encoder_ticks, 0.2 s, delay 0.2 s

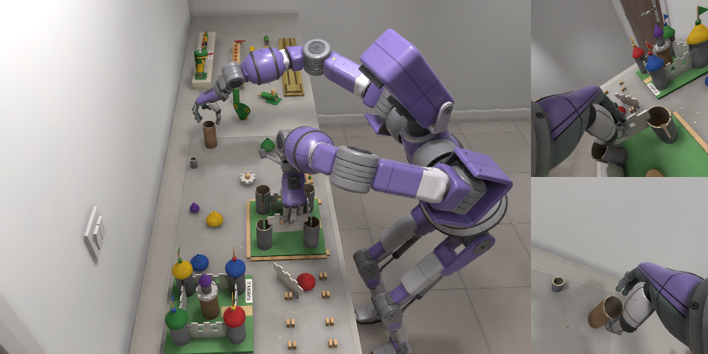R joints 138 61 -120 66 -100 51 -138, 626 -510 967, 0 0 -100, 87 -50 0, 56, tips 15 11 124, 23 82 126, 6 82 125, -10 41 66. L joints 144 2 -117 94 103 -104 164, 468 29 980, 4 6 -100, -13 -99 -6, 0, tips 16 -39 124, 24 -52 126, 7 -53 125, -10 -42 57. Torso joints 395. Base. Camera 715 859 1976, -15 -70 -69, -97 23 -2
3613,2742,685,2802,907,2633,478,56,15,11,124,23,82,126,6,82,125,-10,41,66,3686,2067,721,3113,3220,869,3918,0,16,-39,124,24,-52,126,7,-53,125,-10,-42,57,395,0,0,2048

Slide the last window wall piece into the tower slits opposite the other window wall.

3613,2741,685,2802,907,2633,478,56,15,11,124,23,82,126,6,81,125,-10,41,66,3668,2066,711,3116,3207,882,3928,0,17,-47,122,23,-48,125,6,-50,124,-10,-42,57,395,0,0,2048
